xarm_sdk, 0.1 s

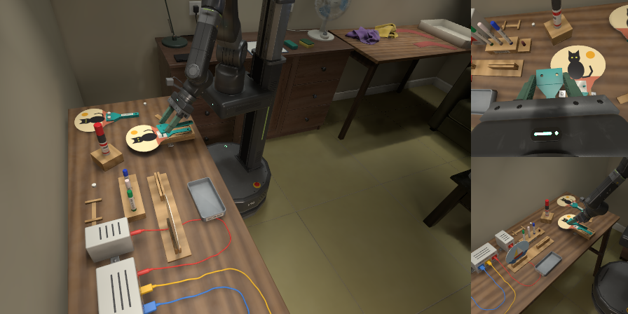R 467 225 125, 69 7 -72, 0 -100 -9, 55. Base. Camera 720 1051 781, -42 -59 -69, -86 51 9
arm.set_servo_cartesian([466.7, 225.2, 124.7, -172.8, -43.2, -4.9])
arm.set_gripper_position(421)
base.move(0.0, 0.0, 0.0)

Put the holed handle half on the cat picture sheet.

arm.set_servo_cartesian([436.8, 192.9, 104.3, -177.1, -42.0, -6.4])
arm.set_gripper_position(346)
base.move(0.0, -0.1, 0.0)
